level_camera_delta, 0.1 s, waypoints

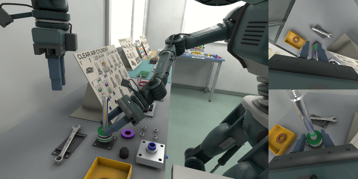R -70 303 424, -76 55 -35, -41 0 91, 49. L -171 133 349, -1 100 -1, -20 1 98, 25. Base. Camera 1143, 3 37 93, 100 -7 0

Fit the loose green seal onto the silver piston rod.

R500499500500501500515 L500500500 B500500500
